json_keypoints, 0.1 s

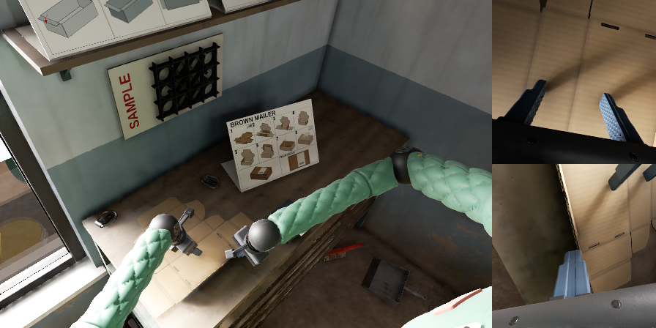R 619 -23 81, 37 6 -93, 91 14 38, 0. L 770 78 18, 7 -42 -90, -99 -15 0, 72. Base. Camera 199 342 1026, 55 -46 -69, -59 -81 7
{"right": {"points": [574.5, -30.5, 192.3, 610.0, -24.3, 77.4, 628.3, -21.4, 84.9]}, "left": {"points": [761.7, 128.5, 126.1, 724.5, 70.8, 17.6, 815.1, 84.9, 17.7]}, "base": [0.0, 0.0, 0.000]}

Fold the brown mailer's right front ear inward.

{"right": {"points": [567.9, -36.8, 199.4, 602.8, -30.7, 84.3, 621.2, -27.8, 91.8]}, "left": {"points": [759.1, 126.5, 114.2, 721.2, 69.6, 5.4, 812.2, 83.4, 5.4]}, "base": [-0.1, 0.0, 0.000]}
